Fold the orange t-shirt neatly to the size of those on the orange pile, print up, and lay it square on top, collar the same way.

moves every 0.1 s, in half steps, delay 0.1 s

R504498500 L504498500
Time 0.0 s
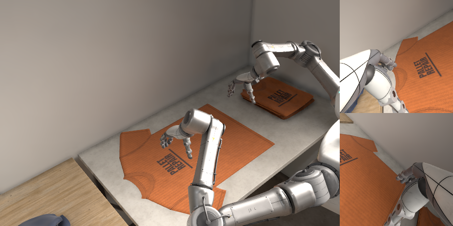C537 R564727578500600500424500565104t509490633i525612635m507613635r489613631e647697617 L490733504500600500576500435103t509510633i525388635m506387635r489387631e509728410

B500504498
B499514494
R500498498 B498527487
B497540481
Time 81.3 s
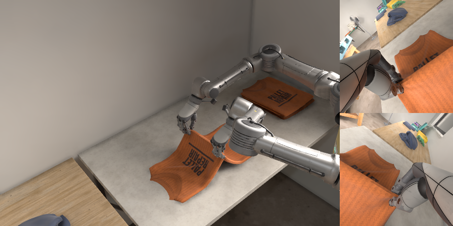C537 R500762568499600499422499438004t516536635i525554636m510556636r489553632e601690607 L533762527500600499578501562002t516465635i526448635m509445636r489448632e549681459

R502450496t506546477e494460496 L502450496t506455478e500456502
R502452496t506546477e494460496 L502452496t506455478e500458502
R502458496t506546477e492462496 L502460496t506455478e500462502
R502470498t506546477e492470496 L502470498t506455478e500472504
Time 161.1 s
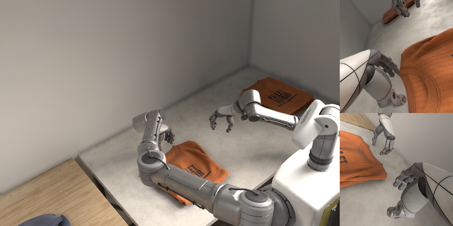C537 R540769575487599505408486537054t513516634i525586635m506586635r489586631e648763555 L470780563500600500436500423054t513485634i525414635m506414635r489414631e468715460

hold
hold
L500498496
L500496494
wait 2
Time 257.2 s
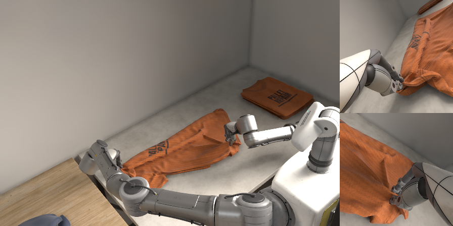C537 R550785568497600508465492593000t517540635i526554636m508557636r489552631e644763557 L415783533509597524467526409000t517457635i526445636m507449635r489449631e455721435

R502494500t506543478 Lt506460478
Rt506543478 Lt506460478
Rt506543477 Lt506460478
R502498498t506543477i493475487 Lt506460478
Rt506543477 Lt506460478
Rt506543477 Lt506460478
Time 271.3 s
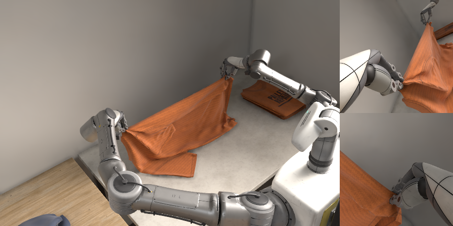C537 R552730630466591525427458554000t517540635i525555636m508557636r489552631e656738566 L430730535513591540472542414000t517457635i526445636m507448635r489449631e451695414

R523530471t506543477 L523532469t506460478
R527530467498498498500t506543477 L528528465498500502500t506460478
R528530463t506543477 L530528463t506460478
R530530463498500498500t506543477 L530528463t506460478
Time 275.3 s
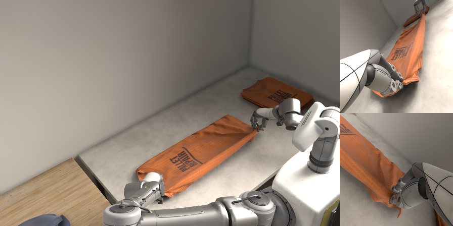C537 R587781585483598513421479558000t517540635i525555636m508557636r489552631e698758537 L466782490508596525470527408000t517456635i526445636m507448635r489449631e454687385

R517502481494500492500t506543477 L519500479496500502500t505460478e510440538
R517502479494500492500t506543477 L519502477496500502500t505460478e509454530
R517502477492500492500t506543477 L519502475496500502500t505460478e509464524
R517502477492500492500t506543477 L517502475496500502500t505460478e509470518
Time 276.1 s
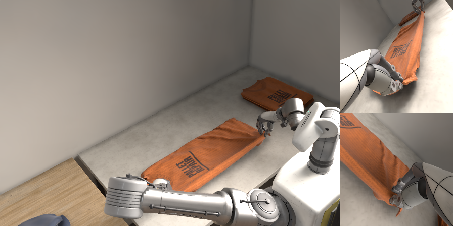C537 R594783576494600504420492560000t517540635i525554636m508557636r489552631e702752537 L473783482507597521470522407000t517456635i526445636m507448635r489449631e458671394

R513502483496500494500t506543477 L513502483t505460478e500498498
R511502486496500496500t506543477 L511502484498500502500t505460478e500498500
R506502490t506543477 L509500488t505460478e502498504
Rt506543477 Lt505460478e500500500
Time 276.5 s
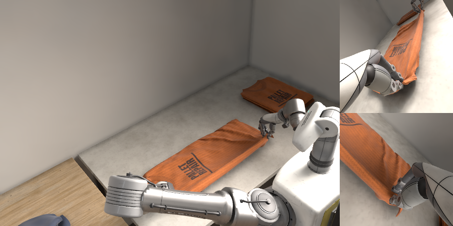C537 R596784573497600502420496560000t517540635i525554636m508557636r489552631e703751537 L476784479506598520470521407000t517456635i526445636m507448635r489449631e458670393

Rt506543477 L502498498t505460478e500502502
Rt506543477 Lt505460478e500502504
Rt506543477 Lt505460478
Rt506543477 Lt505460478
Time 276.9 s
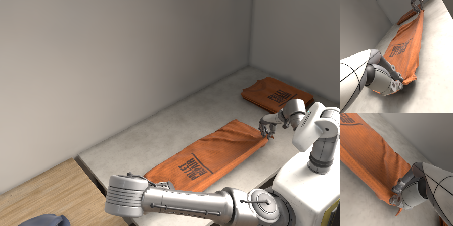C537 R596784573497600502420496560000t517540635i525554636m508557636r489552631e703751537 L476784479506598520470521407000t517456635i526445636m507448635r489449631e459670393

Rt506543477 Lt505460478
Rt506543477 Lt505460478
Rt506543477 Lt505460478
Rt506543477 Lt505460478
R500496500t506543477 L500496500t505460478
R496486506502500502500t506543477 L494488506502500500500t505460478
R491476514506500506500t506543477 L487476513504500498500t505460478
R487468519508500510500t506543477 L483468517504500498500t505460478
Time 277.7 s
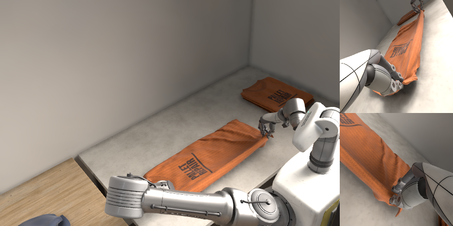C537 R595782575495600504420494560000t517540635i525554636m508557636r489552631e703750538 L474781480507598521470522407000t517456635i526445636m507448635r489449631e459671391

R483464521509500512500t506543477 L481464521506500498500t505460478
R481460525509500512500t506543477 L479462525506500498500t505460478
R479458527510500510500t506543477 L477458527506500498500t505460478
R477454529510500510500t506543477 L475454529508500498500t505460478
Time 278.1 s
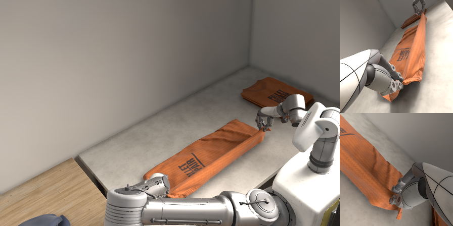C537 R590774581487599510421483559000t517540635i525554636m508557636r489552631e701751539 L470774486508597525470526408000t517456635i526445636m507448635r489449631e458676383

R477452531508500510500t506543477 L473452531508500498500t505460478
R476448535508500510500t506543477 L471448533506500498500t505460478
R474448537508500510500t506543477 L472446535506500498500t505460478
R472448539508500510500t506543477 L470446537506500498500t505460478
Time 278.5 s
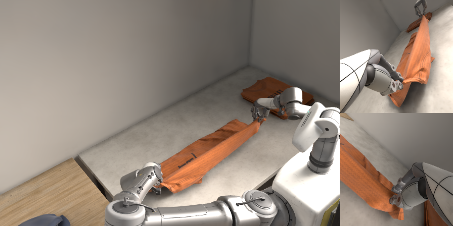C537 R585763588480597515422474558000t517540635i525555636m508557636r489552631e696749544 L464763493509595529471530409000t517456635i526445636m507448635r489449631e457682380

R470446539508500510500t506543477 L468446539508500498500t505460478
R470444539508500508500t506543477 L468446541506500498500t505460478e493502524
R470446539506500508500t506543477 L468446541506500498500t505460478e493500530
R470446541506500508500t506543477 L468444541506500498500t505460478e493500530
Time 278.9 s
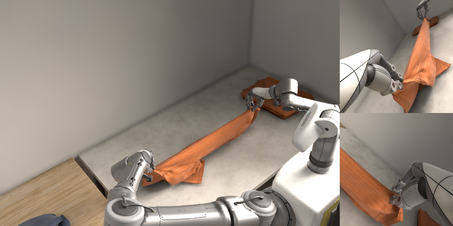C537 R578752597474594520424467556000t517540635i525555636m508557636r489552631e689747550 L457752502511594533471535411000t517456635i526445636m507448635r489449631e456683383

R468446543506500506500t506543477 L466446541506500498500t505460478
R468446543506500506500t506543477 L464448540t505460478
R468450543504500506500t506543477 L464450540504500500500t505460478
R470452543504500504500t506543477 L466450543506500500500t505460478
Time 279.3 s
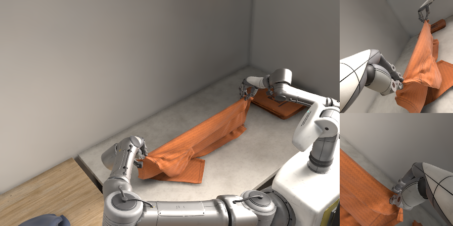C537 R570741607470593522426462555000t517540635i525555636m508557636r489552631e680743556 L449741511512593536471538412000t517456635i526445636m507448635r489449631e454684390

R468452543504500504500t506543477 L466452543506498498500t505460478
R468454541504500504500t506543477 L466454541504498498500t505460478
R470456541504500504500t506543477 L468458541504500500500t505460478
R470464541504500504500t506543477 L468466539504500500500t505460478
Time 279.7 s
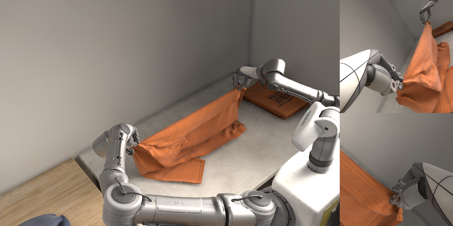C537 R563732616468592524426460554000t517540635i525555636m508557636r489552631e671739562 L442732521513591539472541413000t517456635i526445636m507448635r489449631e453685398

R470474539t506543477 L470474537t505460478
R472486537t506543477 L470486537t505460478e494524552
R472494535t506543477 L472494535t505460478
R475498531t506543477 L475500531t505460478
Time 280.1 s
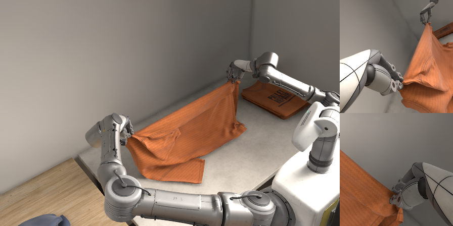C537 R556729624467591524427459554000t517540635i525555636m508557636r489552631e662737565 L435729529513591539472542413000t517456635i526445636m507448635r489449631e452689408

R479500527t506543477 L479498527t505460478
R489498516t506543477 L487498515t505460478
Rt506543477 Lt505460478
Rt506543477 Lt505460478
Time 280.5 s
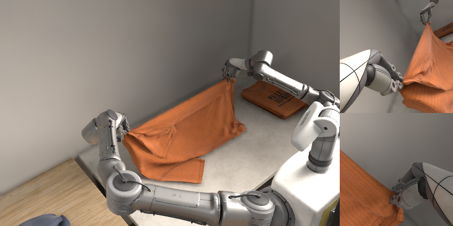C537 R553729629466591524427459554000t517540635i525555636m508557636r489552631e658736566 L432729533513591540472542414000t517456635i526445636m507448635r489449631e452690413

Rt506543477 Lt505460478
Rt506543477 Lt505460478
Rt506543477 Lt505460478
Rt506543477 Lt505460478
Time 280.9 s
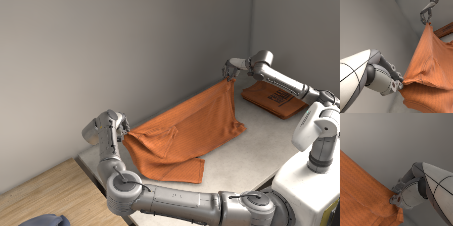C537 R553729628466591525427458554000t517540635i525555636m508557636r489552631e658736566 L432729533513591540472542414000t517456635i526445636m507448635r489449631e452690413

Rt506543477 Lt505460478
Rt506543477 Lt505460478
Rt506543477 Lt505460478
Rt506543477 Lt505460478
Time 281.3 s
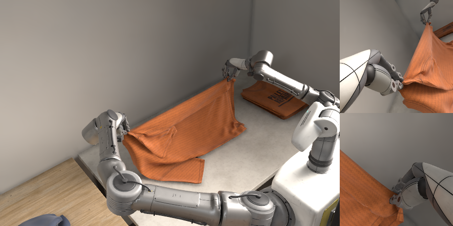C537 R553729628466591525427458554000t517540635i525555636m508557636r489552631e658736566 L432729533513591540472542414000t517456635i526445636m507448635r489449631e452690413

Rt506543477 L502498498t505460478
Rt506543477 Lt505460478
Rt506543477 Lt505460478
Rt506543477 Lt505460478
Rt506543477 Lt505460478
Rt506543477 Lt505460478
Rt506543477 Lt505460478
Rt506543477 Lt505460478
R508500492t506543477 L506498490t505460478
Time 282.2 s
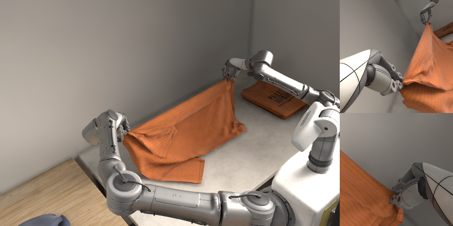C537 R553729628466591525427458554000t517540635i525555636m508557636r489552631e658736566 L432729533513591540472542414000t517456635i526445636m507448635r489449631e452690413

R515502483t506543477 L515500481t505460478
R519504475t506543477 L519504475t505460478
R521508473t506543477 L519508473t505460478
R521518475t506543477 L521518473t505460478
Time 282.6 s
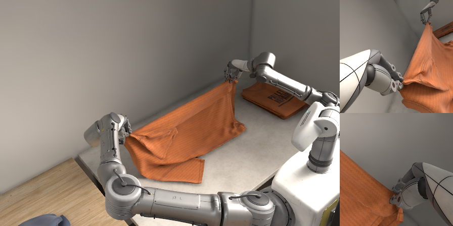C537 R556731624466591525427458554000t517540635i525555636m508557636r489552631e662738565 L435731529513591540472542414000t517456635i526445636m507448635r489449631e451690407

R519528475498500498500t506543477 L519526475t505460478
R521532475t506543477 L521530475498500502500t505460478e501498480
R523530471498500498500t506543477 L523532471t505460478
R525530469498500498500t506543477 L525530467498502500500t505460478
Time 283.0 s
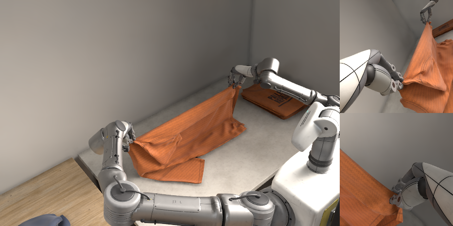C537 R561737619467591524427459554000t517540635i525555636m508557636r489552631e668742562 L439737524512591539472541413000t517456635i526445636m507448635r489449631e452689401

R528530465498500496500t506543477 L526530465498502500500t505460478
R528532465498500496500t506543477 L528530463498500500500t505460478
R528532465496500496500t506543477 L528532463498500500500t505460478
R528534465496500496500t506543477 L528534463496500502500t505460478
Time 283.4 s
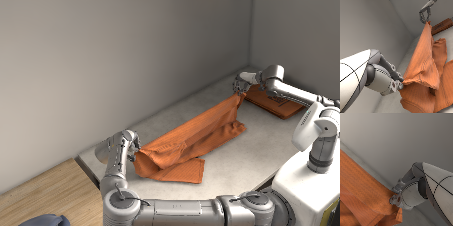C537 R566744612470592523426462555000t517540635i525555636m508557636r489552631e676745558 L445744517512592538472540413000t517456635i526445636m507448635r489449631e452690394

R528538465496500494500t506543477 L530538465494500502500t505460478
R526540465494500494500t506543477 L529538467494500502500t505460478e503496488
R526540465492498494500t506543477 L527540467t505460478e503496488
R525542467492498492500t506543477 L528542465496500502500t505460478
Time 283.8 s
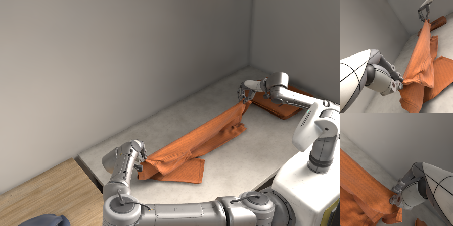C537 R572753605473594520424467556000t517540635i525555636m508557636r489552631e682747554 L451753510511593535472537411000t517456635i526445636m507448635r489449631e453689389

R526544465494500492500t506543477 L528544465494500502500t505460478
R526544465494500492500t506543477 L529542467494500502500t505460478
R525542467494500492500t506543477 L527542467494500502500t505460478
R523542467494500492500t506543477 L527542467t505460478
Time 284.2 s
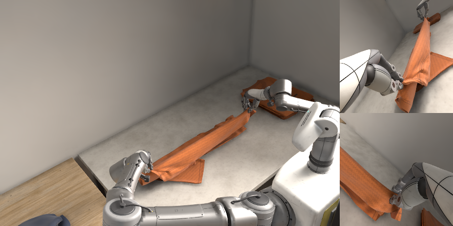C537 R577762598479596516422474557000t517540635i525555636m508557636r489552631e687749550 L456762503510595531471533410000t517456635i526445636m507448635r489449631e454688386

R523542467494500494500t506543477 L527542467496502502500t505460478
R523542467494500494500t506543477 L525540467496500502500t505460478
R525540469494500492500t506543477 L525540469496500502500t505460478
R525538469494500492500t506543477 L525540469496500502500t505460478
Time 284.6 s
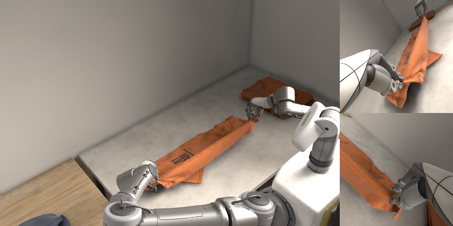C537 R582772591484598512421480558000t517540635i525555636m508557636r489552631e692752546 L462772496509595529471530409000t517456635i526445636m507448635r489449631e454688384

R523538471494500494500t506543477 L525538469496500502500t505460478e502488508
R521536471496500494500t506543477 L525534471496500500500t505460478e501484512
R521534473496500494500t506543477 L523534473496500500500t505460478e501482518
R521532475494500494500t506543477 L521532473496500502500t505460478
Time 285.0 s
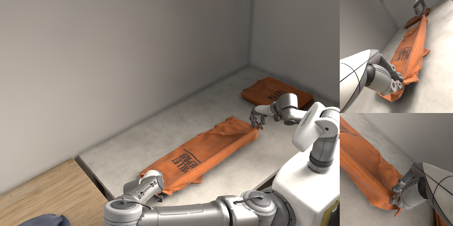C537 R587780585488599509421485559000t517540635i525554636m508557636r489552631e696753542 L467780490509596526471528408000t517456635i526445636m507448635r489449631e455685385

R519530475494498494500t506543477 L521530475t505460478
R517528477494498494500t506543477 L519528477496500502500t505460478
R517526479496500494500t506543477 L517526479t505460478
R515524481496500494500t506543477 L517524481t505460478
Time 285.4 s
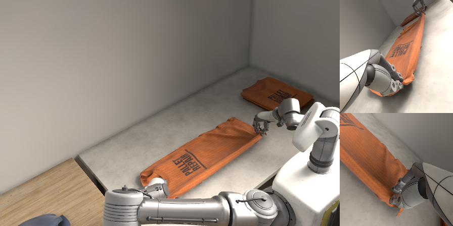C537 R591786580493600505420491559000t517540635i525554636m508557636r489552631e699754539 L470786486508597524471525408000t517456635i526445636m507448635r489449631e455679391

R511520480496500494500t506543477 L515522483498502502500t505460478
R509514486496500496500t506543477 L511514488t505460478
Rt506543477 L504504494498500500500t505460478
Rt506543477 Lt505460478
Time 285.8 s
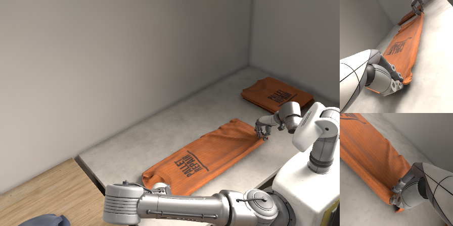C537 R592790578496600503420495559000t517540635i525554636m508557636r489552631e700755538 L472790483507597523470524408000t517456635i526445636m507448635r489449631e455679394

Rt506543477 Lt505460478
Rt506543477 Lt505460478
Rt506543477 Lt505460478
Rt506543477 Lt505460478
R500500500t506543477 L500500498t505460478
Rt506543477 Lt505460478
Rt506543477 Lt505460478
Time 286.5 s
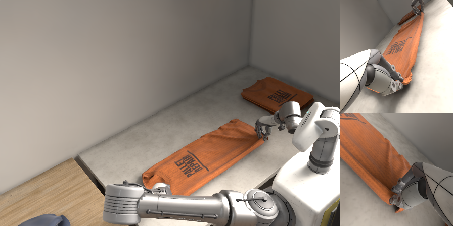C537 R592790578495600503420495559000t517540635i525554636m508557636r489552631e699755538 L472790483507597523470524408000t517456635i526445636m507448635r489449631e455679394

Rt506543477 Lt505460478
Rt506543477 Lt505460478
Rt506543477 Lt505460478
Rt506543477 Lt505460478
Rt506543477 Lt505460478
Rt506543477 Lt505460478
Rt506543477 Lt505460478
Rt506543477 Lt505460478
R500498498t504536483i495481491m498491495r500504501 Lt504467483i494520491m499507496r500495501
R500496498t500511494i499504499m499508499r499517502 Lt499493495i498498499m500488500r500483502
Rt496482500i501528502m499524501r500528501 L502496500t496523500i500474501m500470501r500465502
R502494500t495471500i500531500m499529500r500528500 L502494500t495531500i501468500m500465502r500473500
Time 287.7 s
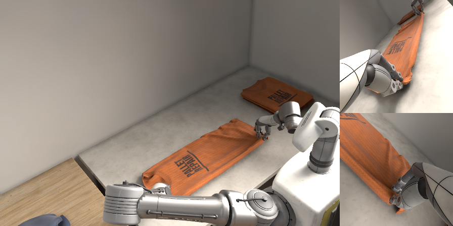C537 R592789578496600503420495559007t517541633i525563637m508566636r488567633e699755538 L472790483507597523470524408003t517457633i525438637m507437635r488432633e455679394

R502492500t495468500i499529498m499523499 L502492498t494533501i499469498m499473500r500485499
R500490498t498485499i499513498r500512499 L500490498t497516500i499486498r500492498
R500488498i499504499m500504500r500506499 L500486498t499504500i499497499m500497499
R500484498t500501500i500499500 L502484500
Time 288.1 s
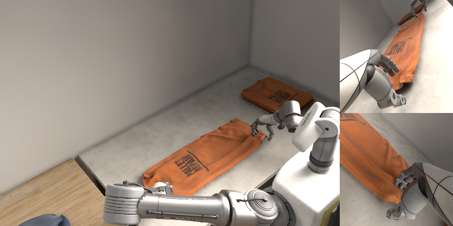C537 R592788578496600503420495559061t512512634i525590635m507588635r489588632e699754539 L472788483507597523470524408061t512488634i525410635m506411635r488413631e455678393

R502478498 L502480498m500501500
R502474498 L502474498i500501500
R500468500 L502466500
R498460500 L502460502
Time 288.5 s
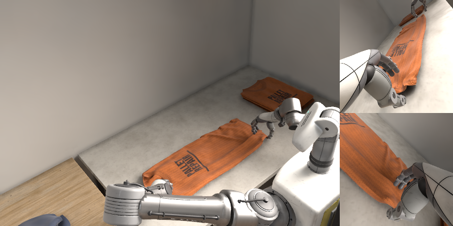C537 R592783578496600503420495559060t512513634i525589635m507589636r489589631e700750541 L472783483507597523470524408059t512487634i525412635m506411635r488411631e457675390

R494456502 L500456506
R488452503 L499454512
R484454503 L501454518
R480456505 L501458520
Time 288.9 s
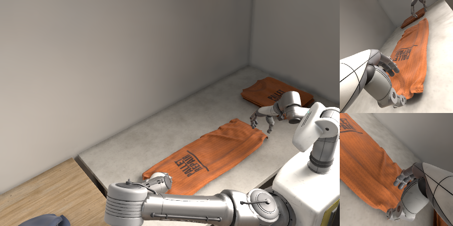C537 R590773579496600503420495559060t512513634i525589635m507589636r489589631e697745545 L472773486507597523470524408059t512487634i525412635m506411635r488411631e459671388

R478462505 L501462522
R478466505 L501466522
R480474503 L501472520
R484480501 L503480516
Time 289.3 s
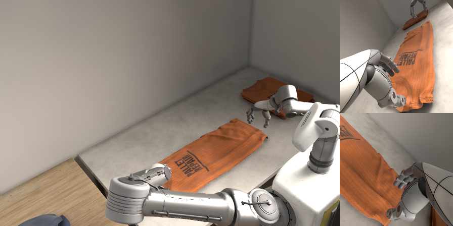C537 R585767580496600503420495559060t512513634i525589635m507589636r489589631e692743550 L472767491507597523470524408059t512487634i525412635m506411635r488411631e460668389

R490486500 L504488510
R496492500
hold
hold
